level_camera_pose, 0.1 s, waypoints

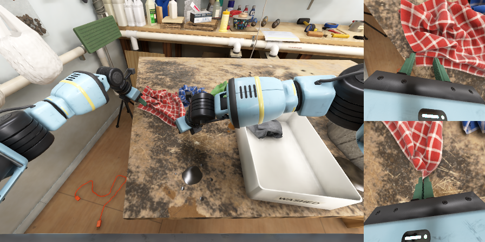R 14 445 372, -22 89 40, 88 0 47, 2. L -211 445 551, 27 88 39, 81 1 -58, 46. Base. Head 0 47. Camera 483, 0 73 68, 100 0 0
R504611343478589540588500547002 L447611388527588539581501442046 B500500500 E500500

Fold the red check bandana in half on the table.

R504611343479589540588500547000 L447612387528588537580500439046 E500501
